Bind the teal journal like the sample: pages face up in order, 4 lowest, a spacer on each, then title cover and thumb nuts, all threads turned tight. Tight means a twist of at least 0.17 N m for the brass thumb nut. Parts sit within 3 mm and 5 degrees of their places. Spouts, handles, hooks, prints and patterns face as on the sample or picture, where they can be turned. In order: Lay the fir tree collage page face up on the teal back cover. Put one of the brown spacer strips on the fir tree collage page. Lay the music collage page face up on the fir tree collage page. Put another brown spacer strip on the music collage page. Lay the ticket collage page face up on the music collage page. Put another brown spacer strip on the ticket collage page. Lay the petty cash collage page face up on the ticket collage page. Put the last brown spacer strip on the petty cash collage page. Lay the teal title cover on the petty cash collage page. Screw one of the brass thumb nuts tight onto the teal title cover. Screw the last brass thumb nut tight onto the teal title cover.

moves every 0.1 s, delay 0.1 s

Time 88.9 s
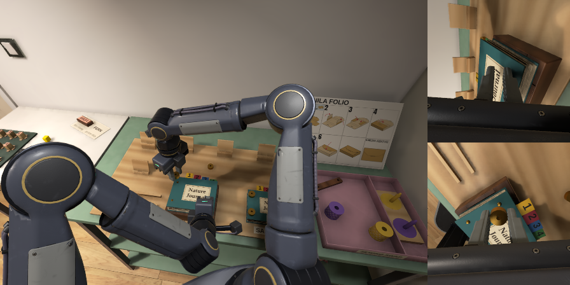C545 R469646356500600500556500583025e542564340 L496653337505557582497582443012e445559294

R500518499
R500516499
R501512499
R500508499
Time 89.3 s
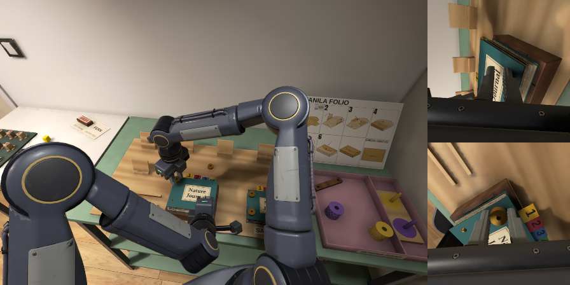C545 R469653356500600500556500583025e541567342 L496653337505557582497582443012e445559294

R500505499
R500503499
R500502499500503500500
R500502499500522500500
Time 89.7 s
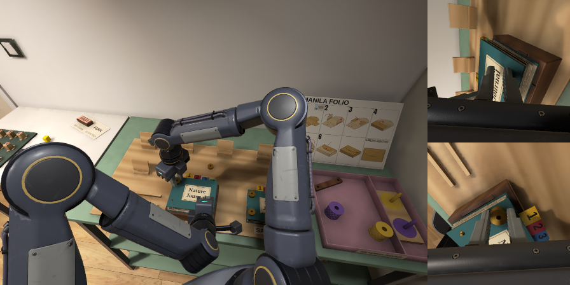C545 R469655356500600500556500583024e540568343 L496653337505557582497582443012e445559294

R500502499500543500500e494494496
R500501499500554500500
R500501499500557500500
R501501499500557500500
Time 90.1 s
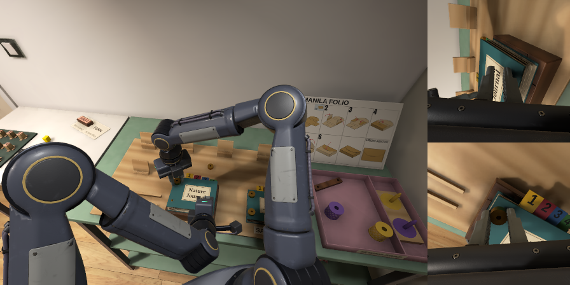C545 R469655356500600500589500546024e539565341 L496653337505557582497582443012e445559294

R501501499500557500500
R501501499500558499500
R501502499500557499500
R501502499500557500500e491493493
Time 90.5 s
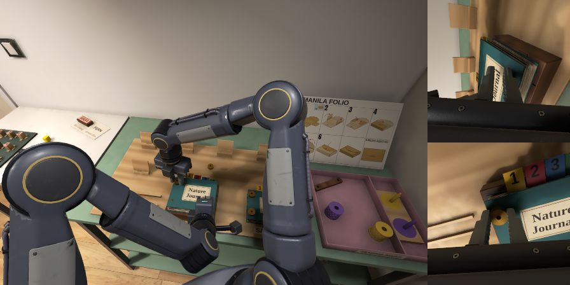C545 R469655356500600500590500457024e535560337 L496653337505557582497582443012e445559294

R501501499500557500500
R501501499500557500500
R501501499500557499500
R501501499500557499500
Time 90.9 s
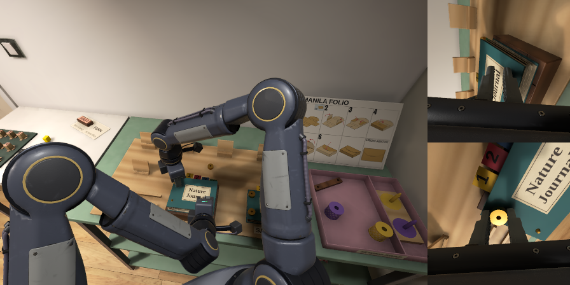C545 R469655356500600500540500408024e532556333 L496653337505557582497582443012e445559294

R501502499500558500500
R501502498500557500500
R501501498500557500500
R501501498500557500500
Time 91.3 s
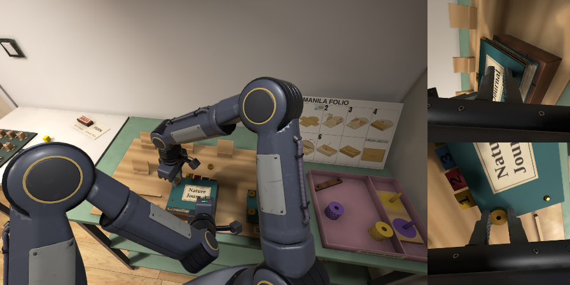C545 R469655357500600500452500412024e527553328 L496653337505557582497582443012e445559294

R501502498500558500500
R501502498500557500500
R501501498499557500500
R501502498499557500500e488497492
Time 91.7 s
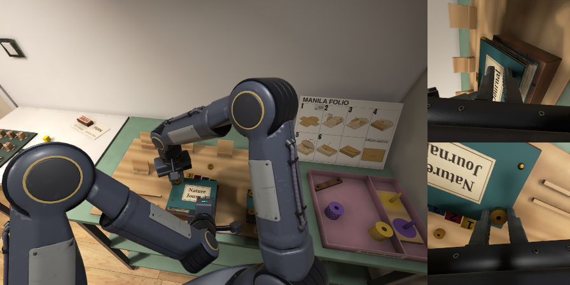C545 R469655357500600501403500476024e522550323 L496653337505557582497582443012e445559294

R501502498500557500500
R500501498500557499500
R500501498500556499500
R500501498500556500500
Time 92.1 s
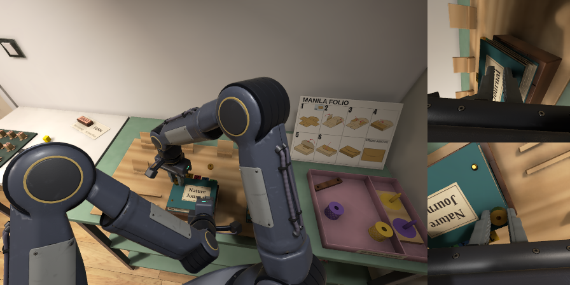C545 R469655357501600500416500554024e517548319 L496653337505557582497582443012e445559295

R500501498500557500500
R500502498500557500500
R500501498500554500500
R500501499500534500500
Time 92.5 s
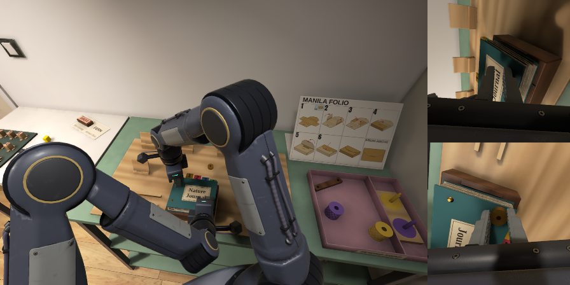C545 R469655356500600500481500598024e510547313 L496653337505557582497582443012e445559295

hold
hold
hold
R500499499
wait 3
R500500499500500500509
hold
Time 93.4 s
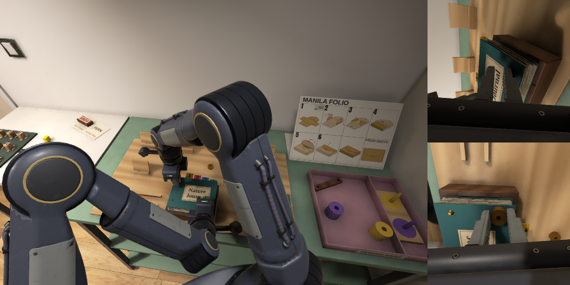C545 R469655356500600500501500600023e508547311 L496653337505557582497582443012e445559294

hold
hold
R500500499500492500500
R500500499500471500500
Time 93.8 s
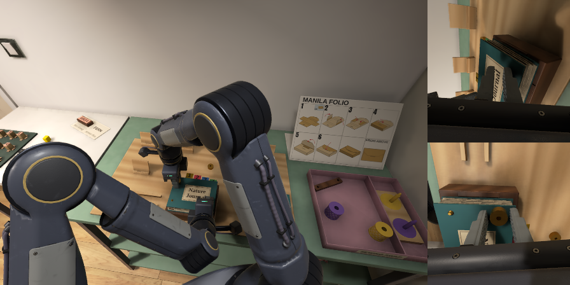C545 R469656356500600500501500600032e508547311 L496653337505557582497582443012e445559294

R500501499500453500500
R500500499500446500500
R500499499500445500500
R500499499500444500500
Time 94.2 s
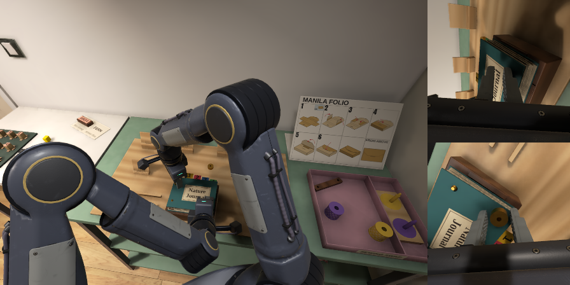C545 R469656356501600500439500579032e512547315 L496653337505557582497582443012e445559294

R500500499500444500500
R500499499499444500500
R501499499499444500500
R501499500500444500500
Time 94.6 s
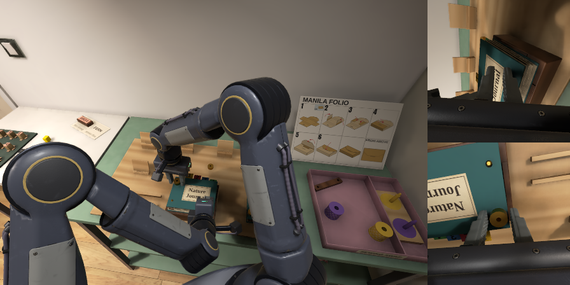C545 R469656356501600500401501510032e518548320 L496653337505557582497582443012e445559294

R500499499500445500500
R499499499500444500500
R500500499500445500500
R500500499500445500500
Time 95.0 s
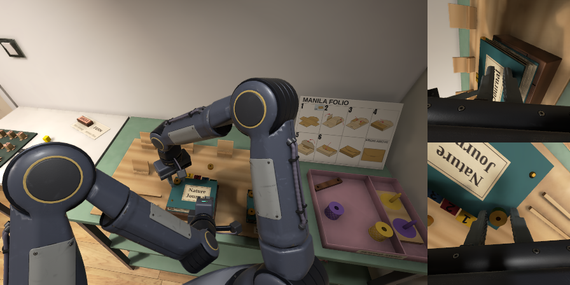C545 R469656356500600500424501435032e523550324 L496653337505557582497582443012e445559294

R500499499499445500500
R500499500500445500500e513510514
R500500500500445500500
R500500499500445500500
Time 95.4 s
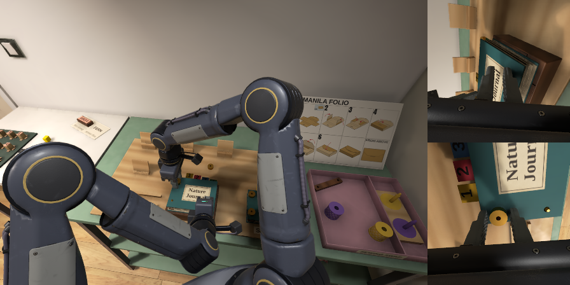C545 R469656356500600500494500400032e528554329 L496653337505557582497582443012e445559294

R500499499500445500500
R500499499500445500500
R500499499500445500500
R500499499500444500500
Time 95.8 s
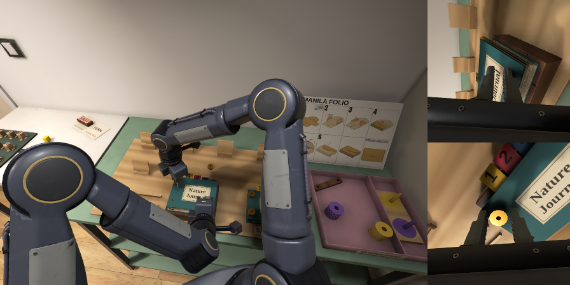C545 R469656356500600500568500427032e532557334 L496653337505557582497582443012e445559294

R500500499500445500500
R500500499500444500500
R500499499500445500500
R500499499500445500500
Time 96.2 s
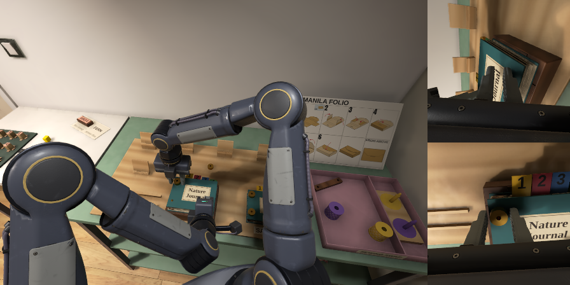C545 R469656356500600500599500489032e536561338 L496653337505557582497582443012e445559294

R500500499500453500500
R500500499500473500500
R500499499500492500500
R500499499
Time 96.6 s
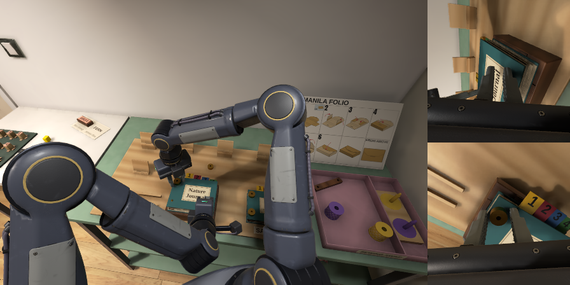C545 R469656356500600500587500549032e538565340 L496653337505557582497582443012e445559294

R500499499500500500489
hold
hold
hold
hold
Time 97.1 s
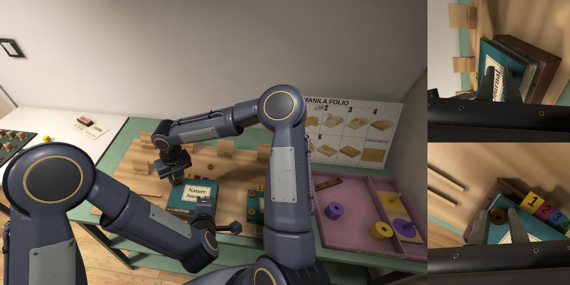C545 R469655356500600500587500550025e538565340 L496653337505557582497582443012e445559294

hold
hold
R500499499500500500496
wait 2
R500500499500523500500e498498499
R500500499500547500500
R500500499501557500500
R500500499501558500500
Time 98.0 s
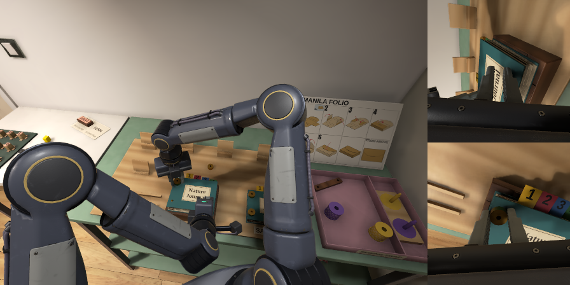C545 R469656356500600500595500530025e537564339 L496653337505557582497582443012e445559294

R500500499500558500500
R500500499500558500500
R500500499500557500500
R500500499500557499500
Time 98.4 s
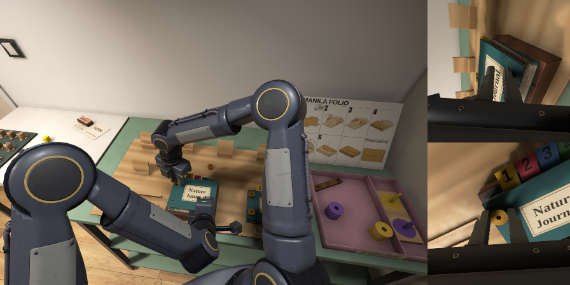C545 R469656356500600500580500440025e533558335 L496653337505557582497582443012e445559295

R500500499500558499500
R500499499500557500500e492494492
R501500499500556500500
R501500499500558500500
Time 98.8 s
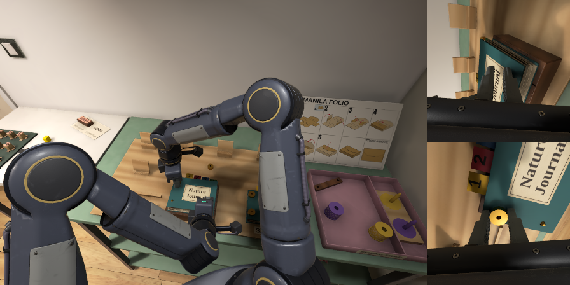C545 R469656356501600500520500402025e529555331 L496653337505557582497582443012e445559294

R501500499500558500500
R501500499500558500500
R501500499500557499500
R501500499500558499500
